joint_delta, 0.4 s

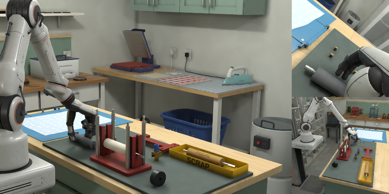R joints -36 24 118 -80 25 96, 567 296 51, 0 0 -100, 100 -1 0, 56, tips 21 28 176, 34 105 178, 9 106 178, -14 57 94, -30 55 84. Torso joints 578. Base. Camera -561 -1324 660, 67 71 -21, 73 -68 1

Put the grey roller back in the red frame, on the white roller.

R500513501461495544501t500500500i500501500m500500500r500501499l500500500
